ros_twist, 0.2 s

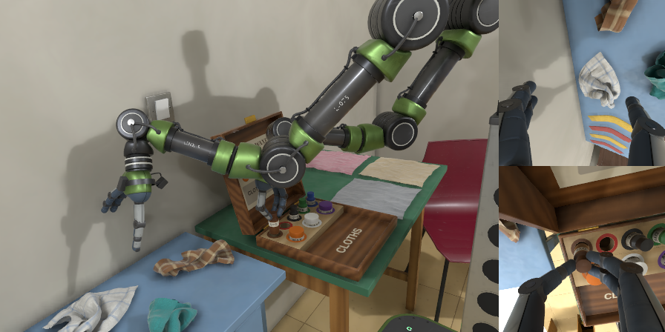R 397 312 881, 0 -3 -100, 3 -100 3, 13, tips 0 -16 145, 12 15 146, -12 15 146. L 532 686 973, 33 34 -88, -94 6 -33, 126, tips 0 75 145, 12 -74 147, -12 -74 147. Base. Camera -220 948 1357, 69 -63 -34, -70 -71 -10

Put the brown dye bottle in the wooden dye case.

right_twist: {linear: {x: 0.001, y: 0.003, z: -0.010}, angular: {x: -0.04, y: 0.00, z: -0.02}}
right_gripper: {position: 0.000}
right_thumb: {thumb_x: 0.000, thumb_y: 0.000, thumb_z: 0.000}
right_index: {index_x: 0.000, index_y: 0.000, index_z: 0.000}
right_middle: {middle_x: 0.000, middle_y: 0.000, middle_z: 0.000}
left_twist: {linear: {x: 0.000, y: 0.000, z: 0.000}, angular: {x: 0.00, y: 0.00, z: 0.00}}
left_gripper: {position: 0.126}
left_thumb: {thumb_x: 0.000, thumb_y: 0.000, thumb_z: 0.000}
left_index: {index_x: 0.000, index_y: 0.000, index_z: 0.000}
left_middle: {middle_x: 0.000, middle_y: 0.000, middle_z: 0.000}
cmd_vel: {linear: {x: 0.000, y: 0.000}, angular: {z: 0.00}}
